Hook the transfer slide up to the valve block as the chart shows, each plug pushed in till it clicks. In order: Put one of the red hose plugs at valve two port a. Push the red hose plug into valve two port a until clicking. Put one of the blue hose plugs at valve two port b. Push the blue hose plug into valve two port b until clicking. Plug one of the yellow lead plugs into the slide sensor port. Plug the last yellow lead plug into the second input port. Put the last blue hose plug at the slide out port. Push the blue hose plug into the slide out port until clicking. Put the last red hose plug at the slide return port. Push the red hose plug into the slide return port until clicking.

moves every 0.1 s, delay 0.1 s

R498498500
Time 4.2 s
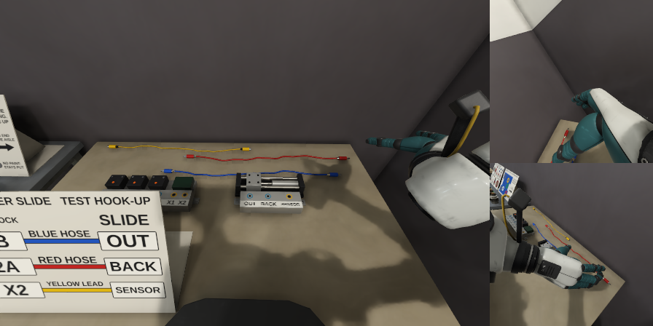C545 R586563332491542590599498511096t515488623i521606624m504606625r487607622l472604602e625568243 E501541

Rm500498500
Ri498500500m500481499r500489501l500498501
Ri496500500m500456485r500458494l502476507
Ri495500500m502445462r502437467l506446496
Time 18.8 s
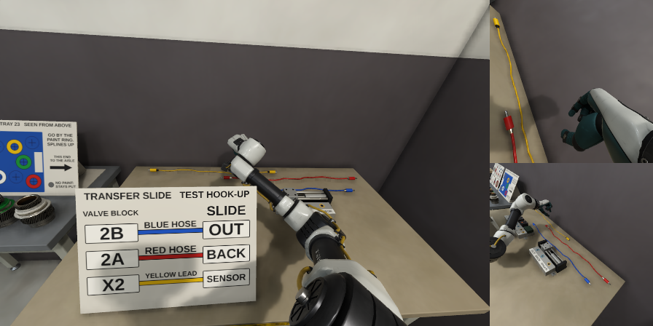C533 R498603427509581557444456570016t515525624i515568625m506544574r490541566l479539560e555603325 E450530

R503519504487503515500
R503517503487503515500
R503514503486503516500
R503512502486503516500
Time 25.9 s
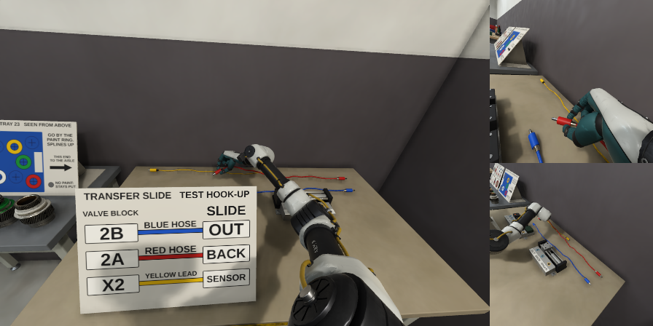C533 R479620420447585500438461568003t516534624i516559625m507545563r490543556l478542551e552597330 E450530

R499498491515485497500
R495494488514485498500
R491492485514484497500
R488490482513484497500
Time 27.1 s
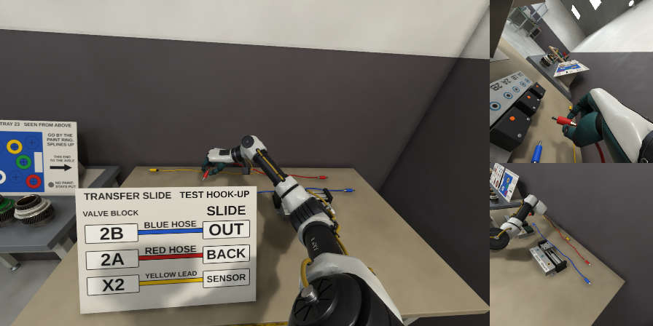C533 R467611403450585517413451491003t516534624i516559624m507545563r490543556l478542551e550595331 E450530

R486486477514485499500
R487487477515484499500
R488487477515485499500
R489487476515485499500
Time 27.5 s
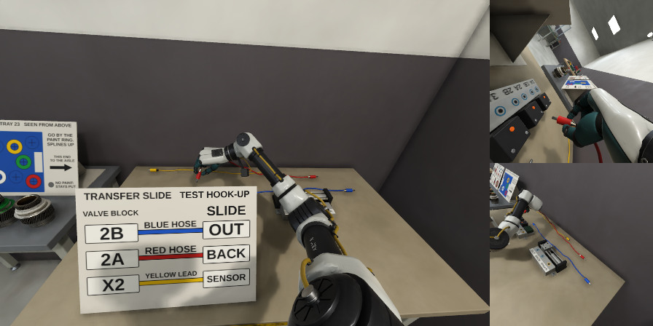C533 R461606394447581524418458461003t516534624i516559624m507545563r490543556l478542551e549596332 E450530

R489488475514485499500
R489489475514485500500
R490490476515485500500
R491491476515485500500
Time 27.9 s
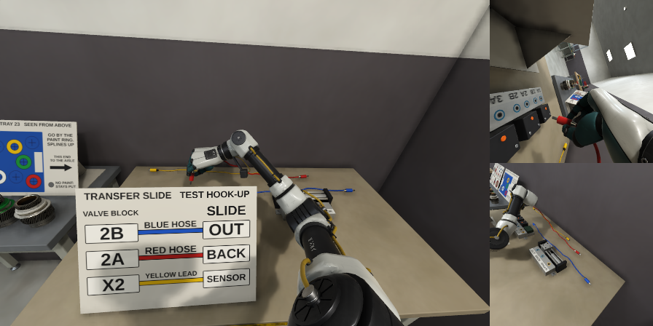C533 R456602385442577529428469438003t517534624i516559624m507545563r490543556l478542551e548597331 E450530

R491492476515485500500
R492493476515485501500
R493495476515486501500
R494499478513487501500
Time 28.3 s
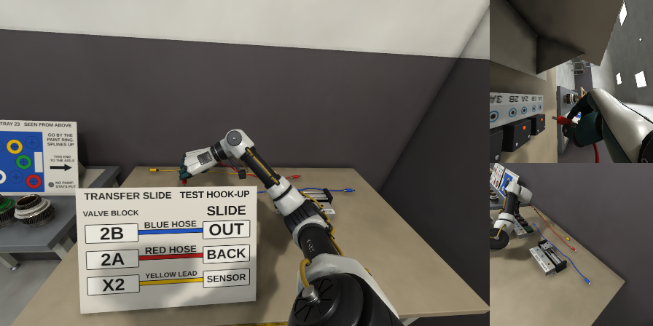C533 R453599377436570532442484420003t517534624i516559624m507545563r490543556l478542551e548598331 E450530

R495502480511488500500
R496508485508491500500
R497511489506494500500
R499509493504497500500
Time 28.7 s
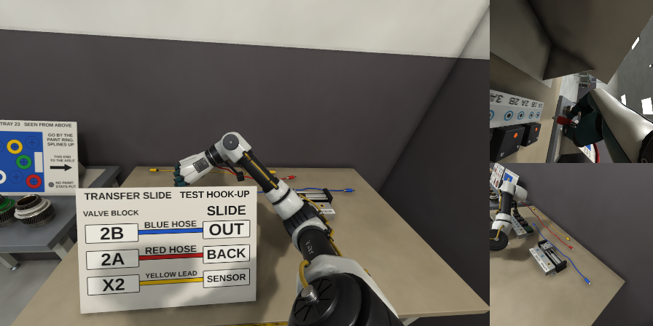C533 R451601370431565532454495411003t517534624i516559624m507545563r490543556l478542551e547600330 E450530

hold
hold
hold
hold
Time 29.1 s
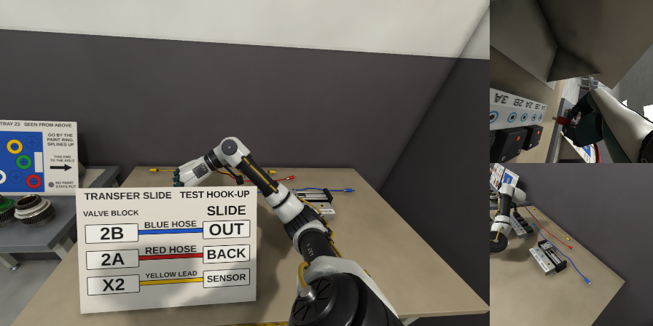C533 R451603369430564532456497410003t517534624i516559624m507545563r490543556l478542551e547601329 E450530

hold
hold
Rt499514496i502487496
hold
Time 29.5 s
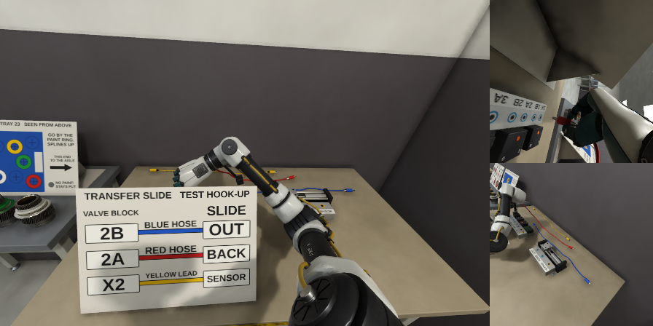C533 R451603369430564532456497410003t517534624i516559624m507545563r490543556l478542551e547601329 E450530

hold
hold
hold
hold
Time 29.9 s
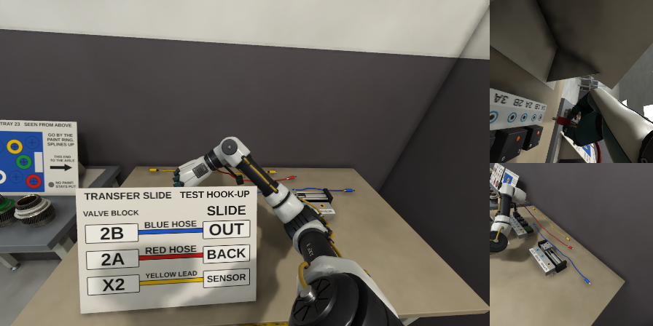C533 R451603369430564532456497410003t516534624i516560625m507545563r490543556l478542551e547601329 E450530

hold
hold
hold
hold
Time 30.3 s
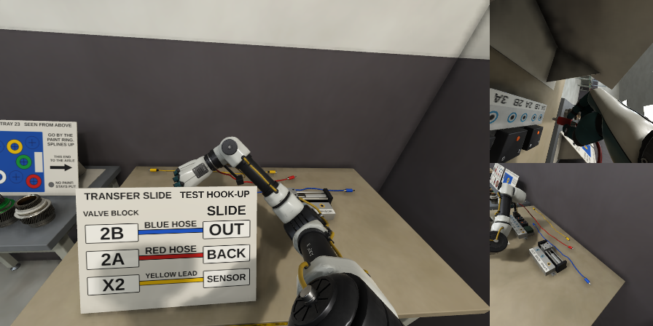C533 R451603369430564532456497410003t516535624i516560625m507545563r490543556l478542551e547601329 E450530

hold
hold
hold
hold
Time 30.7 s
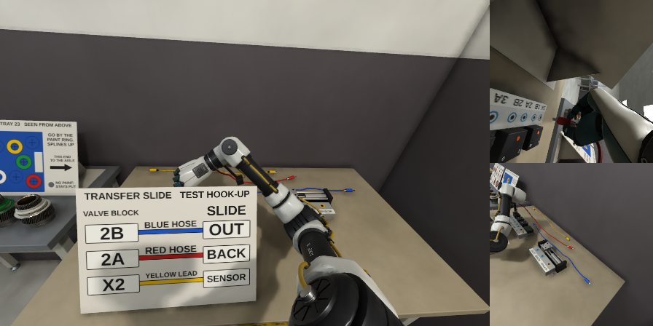C533 R451603369430564532456497410003t516535624i516560625m507545563r490543556l478542551e547601329 E450530

hold
hold
hold
hold
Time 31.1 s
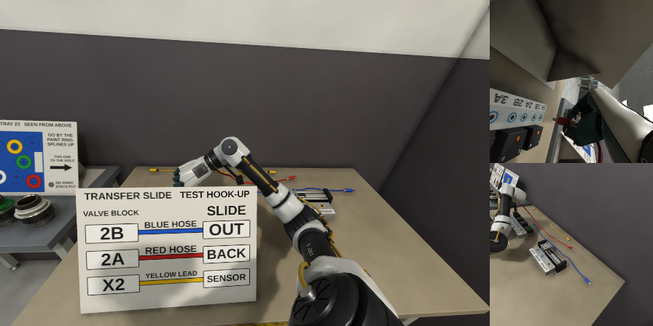C533 R451603369430564532456497410003t515535624i516560625m507545563r490543556l478542551e547601329 E450530

hold
hold
hold
hold
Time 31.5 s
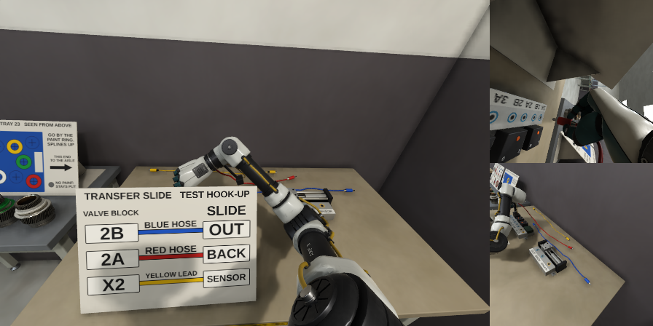C533 R451603369430564532456497410003t515535624i516560625m507545563r490543556l478542551e547601329 E450530

hold
hold
hold
hold
